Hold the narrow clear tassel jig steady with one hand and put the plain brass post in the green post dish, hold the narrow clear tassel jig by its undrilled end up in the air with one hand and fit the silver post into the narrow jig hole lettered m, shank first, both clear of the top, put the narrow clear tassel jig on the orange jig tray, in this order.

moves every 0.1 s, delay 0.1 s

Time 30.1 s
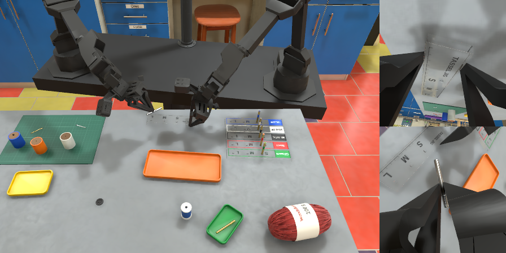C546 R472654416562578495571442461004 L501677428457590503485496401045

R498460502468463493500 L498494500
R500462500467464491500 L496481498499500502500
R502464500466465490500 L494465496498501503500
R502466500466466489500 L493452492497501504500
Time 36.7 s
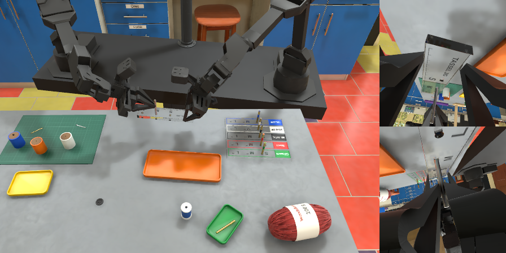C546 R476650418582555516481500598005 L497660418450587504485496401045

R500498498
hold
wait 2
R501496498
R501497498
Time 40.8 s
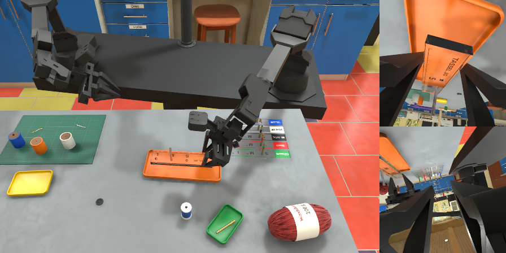C546 R450639419582555517480500598022 L510668379454589503486496401045

L500506498498500502500
L501512498
R499483502 L502515498
L501512497
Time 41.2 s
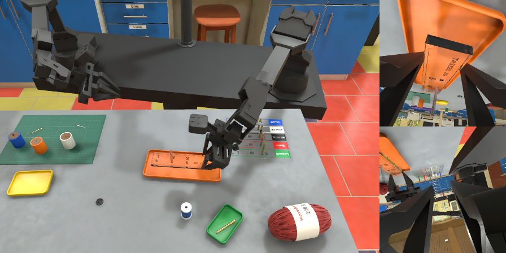C546 R450639419582555517480500598022 L511672379454589503485495401045

L500509497
hold
hold
L499495497499500502500
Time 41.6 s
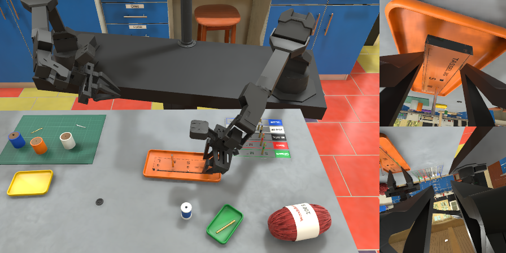C546 R450639420582555517480500598022 L511676379454589503485495401045

L499495498
hold
L499494498499500502513
hold
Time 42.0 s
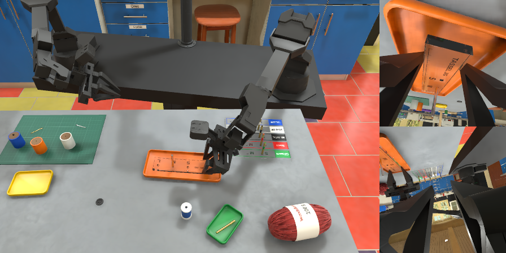C546 R450639420582555517480500598022 L511676379453588503485496401046

hold
hold
L500492497499499501500
L501477496498499502500
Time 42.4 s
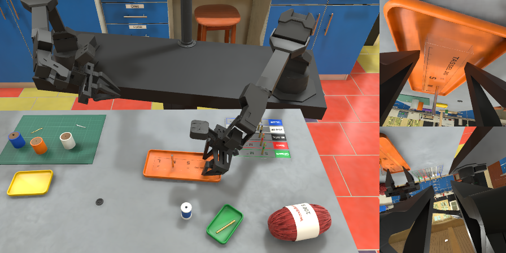C546 R450639420582555517480500598022 L511676379453588503485496401058

L503459495496499502500
L509442499496499502500
L513427503
L514424509496500502500
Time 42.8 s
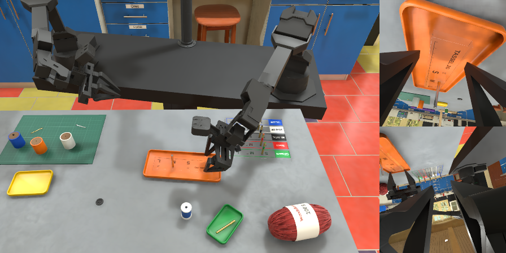C546 R450639420582555517480500598022 L513670380454588504486496401058

L515431514
L512443514
L510454511
L507466507
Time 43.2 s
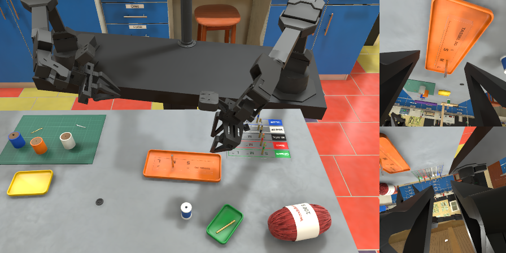C546 R450639420582555517480500598022 L517654383453588503485496401058

hold
hold
hold
hold
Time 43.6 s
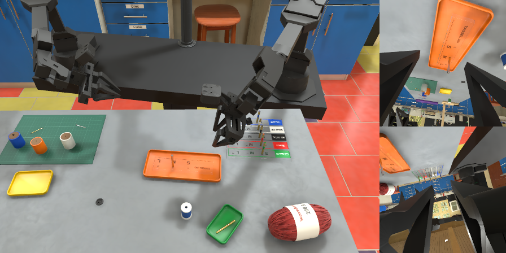C546 R450639420582555517480500598022 L518651385454589503485496401058

hold
hold
hold
hold
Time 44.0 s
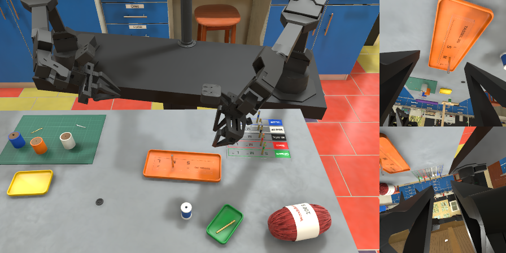C546 R450639420582555517480500598022 L518651385454589503485496401058

hold
hold
hold
hold
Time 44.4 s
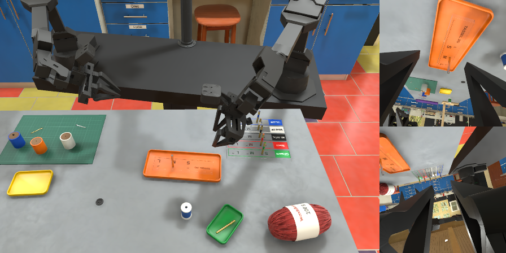C546 R450639420582555517480500598022 L518651385454589503485496401058

done
